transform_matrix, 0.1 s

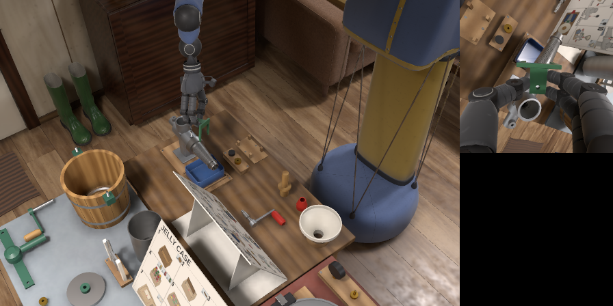R 817 -264 239, 24 32 -92, 86 37 35, 22, tips 0 -20 176, 15 25 178, -15 25 178. Base. Camera 1585 859 1621, -41 -51 -76, -75 66 -3
matrix: -0.446 0.864 0.236 0.817 0.876 0.365 0.316 -0.264 0.187 0.347 -0.919 0.239; gripper: 0.022; thumb: 0.000 -0.020 0.176; index: 0.015 0.025 0.178; middle: -0.015 0.025 0.178
base: 0.000 0.000 0.000

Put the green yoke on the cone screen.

matrix: -0.306 0.937 0.170 0.829 0.930 0.256 0.263 -0.262 0.203 0.239 -0.950 0.246; gripper: 0.008; thumb: 0.000 -0.006 0.171; index: 0.015 0.012 0.174; middle: -0.015 0.011 0.173
